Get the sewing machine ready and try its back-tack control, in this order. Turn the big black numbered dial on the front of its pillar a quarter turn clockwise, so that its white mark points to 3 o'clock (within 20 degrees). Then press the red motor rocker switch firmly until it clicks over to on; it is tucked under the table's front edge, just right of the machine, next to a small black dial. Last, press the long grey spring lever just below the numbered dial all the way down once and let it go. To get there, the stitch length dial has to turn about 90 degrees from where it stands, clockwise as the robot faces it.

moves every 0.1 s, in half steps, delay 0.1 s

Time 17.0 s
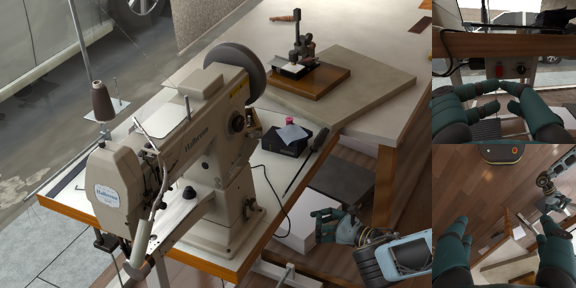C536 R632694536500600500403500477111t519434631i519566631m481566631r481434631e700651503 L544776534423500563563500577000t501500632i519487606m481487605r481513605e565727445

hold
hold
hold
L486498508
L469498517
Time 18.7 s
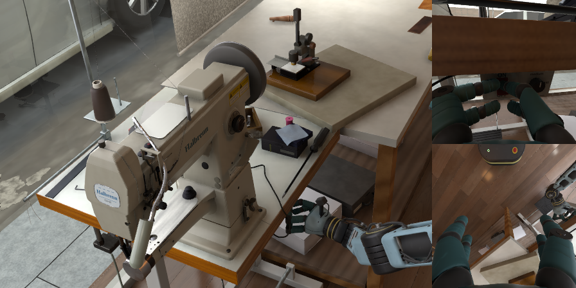C536 R632694536500600500403500477111t519434631i519566631m481566631r481434631e700652503 L526776546423500563563500577000t501498632i519487606m481487605r481513605e571725454

Lt500502501
Lt500503501
Lt500504502
L496500497500500500500
L509500491t500505502
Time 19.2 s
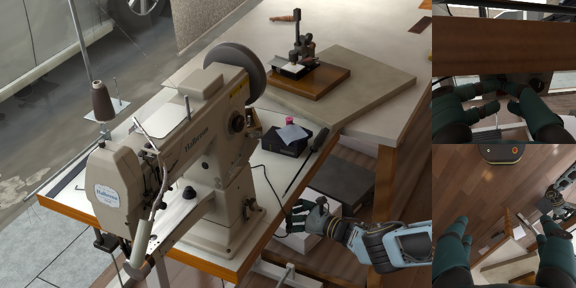C536 R632694536500600500403500477111t519434631i519566631m481566631r481434631e700652503 L526776546423500563563500577000t501497631i519487606m481487605r481513605e571725454

L524500482
L548494467t499504501
L563484453t500499500
R504498495 L564464446502498499500t500498499
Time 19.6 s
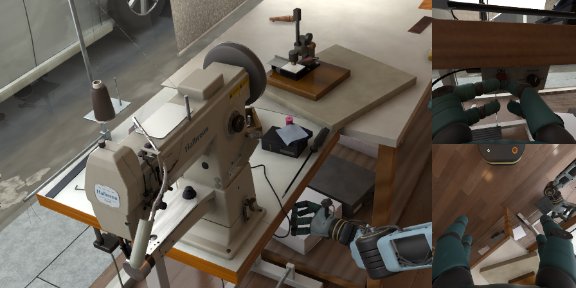C536 R632694537500600500403500477111t519434631i519566631m481566631r481434631e700652503 L531776543423500563563500577000t501502633i519487606m481487605r481513605e568725451

L554444445503498496500
L539420446504494491500
L523402446506488485500
L510386449508484477500
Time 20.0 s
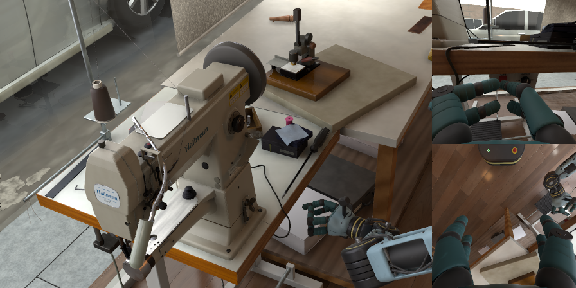C536 R632694536500600500403500477111t519434631i519566631m481566631r481434631e700652503 L540766533422503562562496578000t501500632i519487606m481487605r481513605e559723442

L497376449511482474500
L487372452511480471500
L478370453510478469500
L472372454511476466500
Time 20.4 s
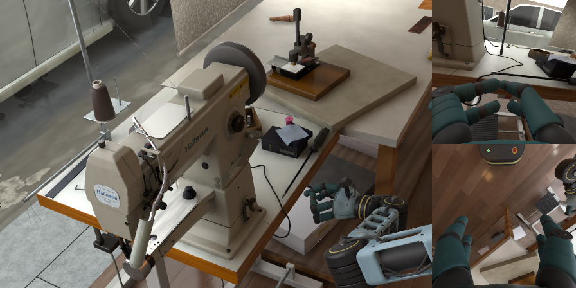C536 R632694536500600500403500477111t519434631i519566631m481566631r481434631e700652503 L539745525417514554552482584000t501500632i519487606m481487605r481513605e549714433

L467372452511476466500
L460374453511476466500
L458376453511476466500
L452380451510476465500
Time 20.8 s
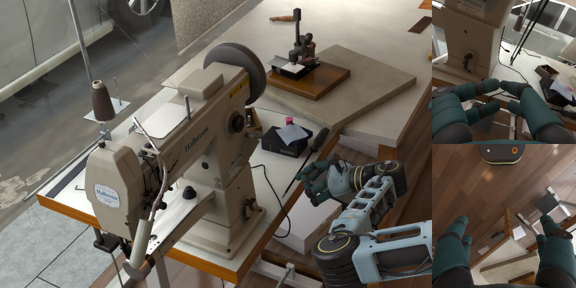C536 R632694536500600500403500477111t519434631i519566631m481566631r481434631e700652503 L532724517415528544534468588000t501500632i519487606m481487605r481513605e542704427

L447382449512474464500
L441384448512474464500
L436388446510476465500
L431396446510478465500
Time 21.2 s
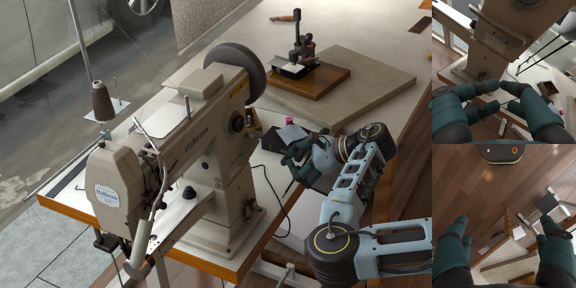C536 R632694536500600500403500477111t519434631i519566631m481566631r481434631e700652503 L523704508417544534513456589000t501500632i519487606m481487605r481513605e538692421

L428404448509480467500
L428422453507484476500
L430442461506490485500
L438466470503494494500
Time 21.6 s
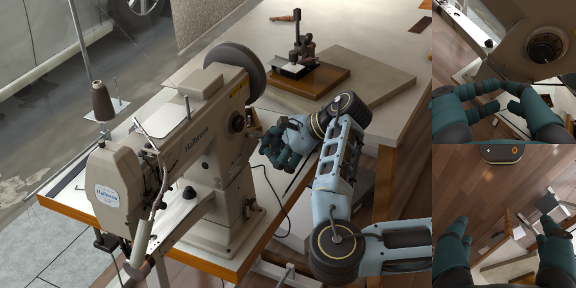C536 R632694536500600500403500477111t519434631i519566631m481566631r481434631e700652503 L510689499423558528495451587000t501500632i519487606m481487605r481513605e537683414

L447486479
L463508486
L479524491
L493534495
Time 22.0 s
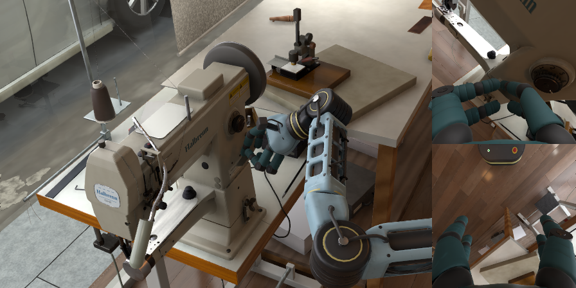C536 R632694536500600500403500477111t519434631i519566631m481566631r481434631e700652503 L501688496424559527492450586000t501500632i519487606m481487605r481513605e537678408

L500538496
L503540498
L504542500
L505542504t500498499
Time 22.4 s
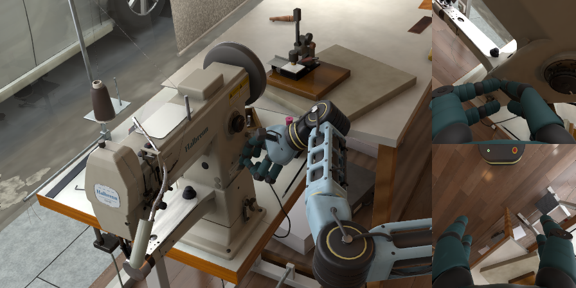C536 R632694536500600500403500477111t519434631i519566631m481566631r481434631e700652503 L501694495423558527492450586000t502502633i519487606m481487605r481513605e537676405

L505536504t499497499
L505530504
L505526504t499496499
Lt499495498
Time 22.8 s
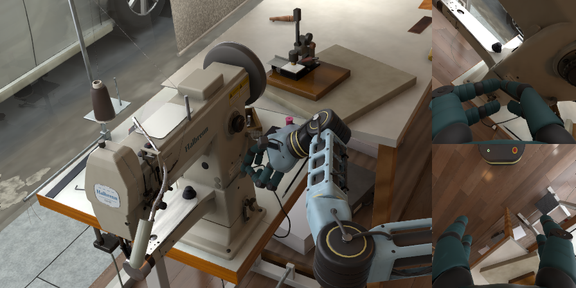C536 R632694536500600500403500477111t519434631i519566631m481566631r481434631e700652503 L501699496423558527492449586000t501502633i519487606m481487605r481513605e538676405

L502514503
Lt498496498
Lt498495497
hold
L499512503t497494496
L497502499
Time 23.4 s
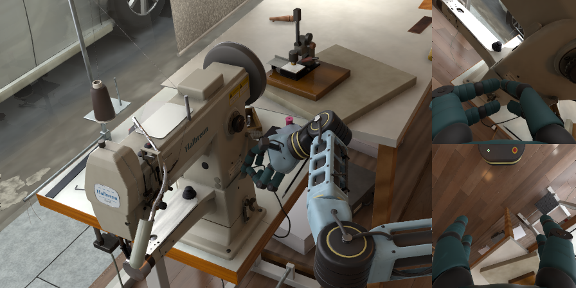C536 R632694536500600500403500477111t519434631i519566631m481566631r481434631e700652503 L501699496423557527492449586000t502502634i519487606m481487605r481513605e537677406

L495490496t497493496
L496472493t497493496
L498458492
L502450495
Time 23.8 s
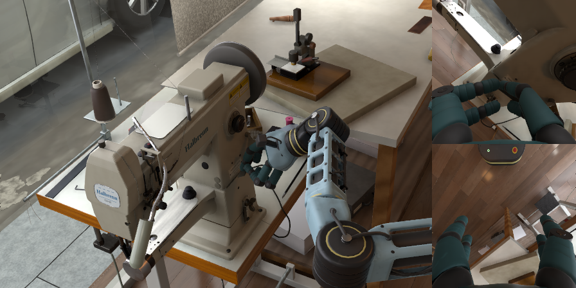C536 R632694536500600500403500477111t519434631i519566631m481566631r481434631e700652503 L500696496423558527492449586000t501499632i519487606m481487605r481513605e538676405

L507448496t498496497
L518450492503500505500
L530456484507500512500t498498498
L543464474513500523500t499503501
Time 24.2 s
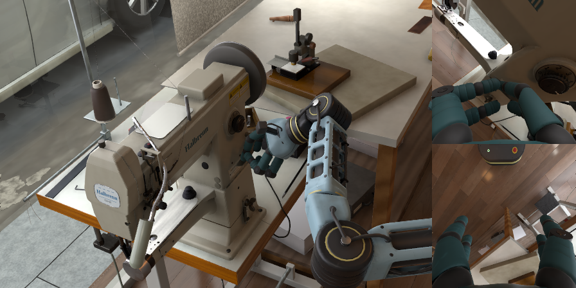C536 R632694536500600500403500477111t519434631i519566631m481566631r481434631e700652503 L502688495423557528493449586000t501495630i519487606m481487605r481513605e537677406

L554474465516500530500t500504502e512466455
L566486459520500532500e517460447
L575492454519500531500t500502501e517464452
L568498458513500520500
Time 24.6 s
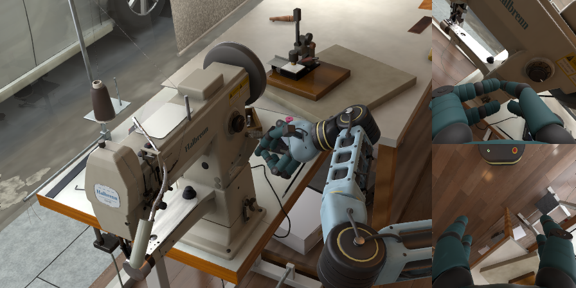C536 R632694536500600500403500477111t519434631i519566631m481566631r481434631e700652503 L511683489414539533503440580000t501499632i519487606m481487605r481513605e539670399

L554498465507500512500
L532498480
hold
hold
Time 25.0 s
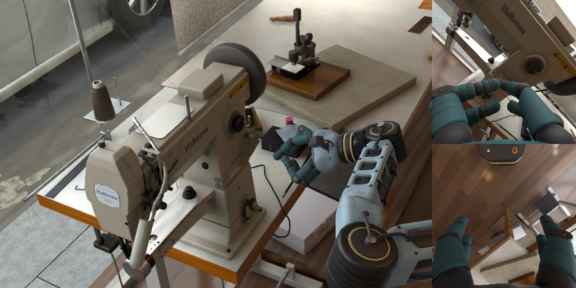C536 R632694536500600500403500477111t519434631i519566631m481566631r481434631e700652503 L519683484411531535508437577000t501499632i519487606m481487605r481513605e542666393

hold
hold
Lt501504501i500499503m500498503r500502503
Lt505520505i500488515m500488515r500512515
Lt510540505i500468525m500468525r500532525
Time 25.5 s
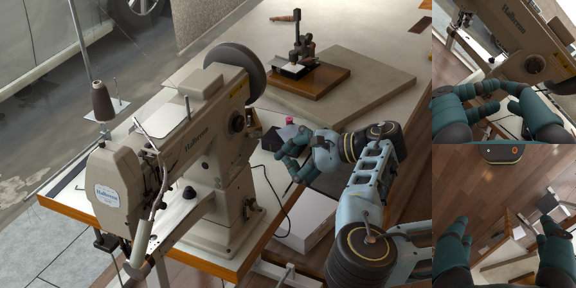C536 R632694536500600500403500477111t519434631i519566631m481566631r481434631e700652504 L519683484411531534508437577000t501500633i519487606m481487606r481513606e542666393

Lt513552500i500457522m500457522r500543522
Lt511545495i500462512m500462512r500538512
Lt506529493
Lt504514495i500486499m500486499r500514499
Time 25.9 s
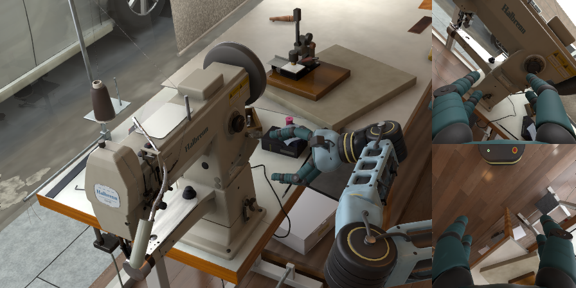C536 R632694536500600500403500477111t519434631i519566631m481566631r481434631e700652504 L519683484411532534508437577088t514552636i519448632m481448632r481552632e542666393

hold
Lt502502499
Lr500502500
hold
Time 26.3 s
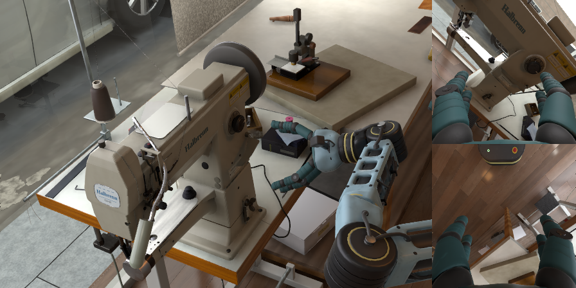C536 R632694536500600500403500477111t519434631i519566631m481566631r481434631e700652504 L519683484411532534508437577112t518566631i519435631m481435631r481565631e542666393

hold
hold
hold
hold
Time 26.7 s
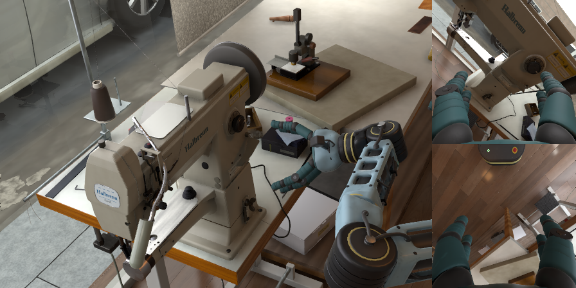C536 R632694536500600500403500477111t519434631i519566631m481566631r481434631e700652504 L519683484411532534508437577112t519566631i519434631m481434631r481566631e542666393

hold
hold
hold
hold
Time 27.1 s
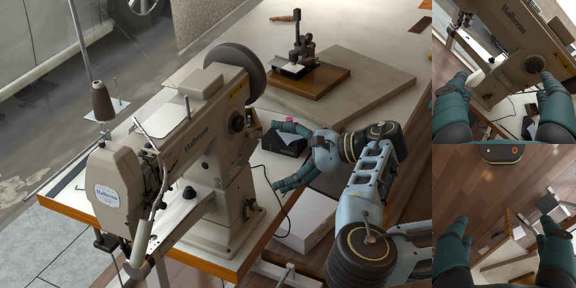C536 R632694536500600500403500477111t519434631i519566631m481566631r481434631e700652504 L519683484411532534508437577112t519566631i519434631m481434631r481566631e542666393

done
